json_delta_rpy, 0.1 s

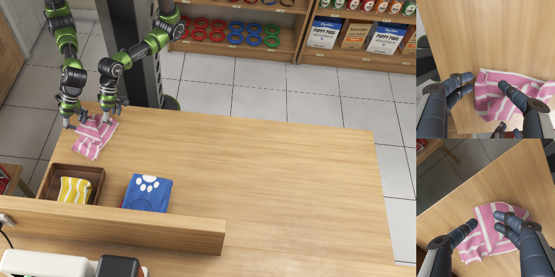R 461 -61 50, -4 1 -100, -91 41 4, 27, tips 0 -23 146, 12 22 147, -12 22 147. L 406 75 55, 0 0 -100, 99 -10 0, 43, tips 0 31 146, 12 -30 147, -12 -30 147. Base. Camera 1303 588 1356, -55 -6 -83, -17 99 4

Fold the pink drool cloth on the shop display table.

{"right": {"grip": 0.21}, "left": {"position": {"x": -0.4, "y": 0.2, "z": -0.4}, "grip": 0.35}}
